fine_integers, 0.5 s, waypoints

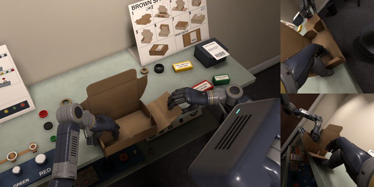R 483 -183 865, 33 67 -67, 30 59 75, 37, tips 15 20 124, 21 72 125, 4 72 125, -12 73 122, -28 75 109. L 524 111 821, 1 9 -100, 0 100 9, 63, tips 15 -8 124, 21 -86 125, 4 -86 125, -12 -86 122, -28 -88 109. Base. Camera -47 258 1758, 57 -31 -76, -50 -87 -2
48301,-18301,86464,6275,26383,11841,3665,1470,2022,12441,2105,7168,12512,403,7206,12487,-1240,7275,12183,-2781,7459,10930,52391,11052,82069,-8,31283,1457,6271,1515,-796,12412,2103,-8556,12514,385,-8577,12511,-1216,-8580,12173,-2779,-8847,10948,0,0,0

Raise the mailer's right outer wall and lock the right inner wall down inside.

50183,-13898,91644,4000,27741,11698,3425,1578,2281,12447,2078,7151,12508,404,7222,12493,-1243,7305,12186,-2785,7444,10929,52176,11322,80638,109,31350,2177,6536,1524,-766,12411,2313,-8940,12556,332,-8841,12615,-1220,-8561,12172,-2765,-8850,10967,-4,-2,3
